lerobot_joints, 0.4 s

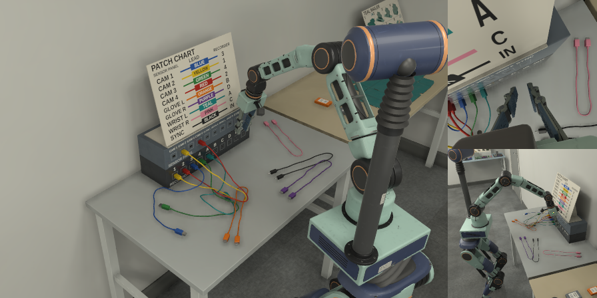R joints 8 42 13 83 -11 38 2, 684 12 134, 30 3 -95, 10 -99 0, 28. Torso joints 329. Base. Camera -663 936 1149, 70 -44 -57, -53 -85 0
{"j1.pos": 8.3, "j2.pos": 41.9, "j3.pos": 13.0, "j4.pos": 83.5, "j5.pos": -10.8, "j6.pos": 38.2, "j7.pos": 1.9, "grip.pos": 20, "t1.pos": 329.4, "forward.pos": 0.0, "left.pos": 0.0, "turn_left.pos": 0.0}

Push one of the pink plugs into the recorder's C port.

{"j1.pos": 13.9, "j2.pos": 51.5, "j3.pos": 10.5, "j4.pos": 70.8, "j5.pos": -9.2, "j6.pos": 40.1, "j7.pos": 0.2, "grip.pos": 20, "t1.pos": 329.4, "forward.pos": 0.1, "left.pos": 0.0, "turn_left.pos": 0.0}
